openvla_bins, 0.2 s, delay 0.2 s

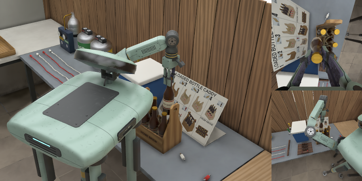R 185 -52 1783, 1 85 53, -72 37 -59, 28. Base. Camera 1261, 0 -85 -53

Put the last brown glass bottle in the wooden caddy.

123 140 131 128 129 128 1 128 128 128
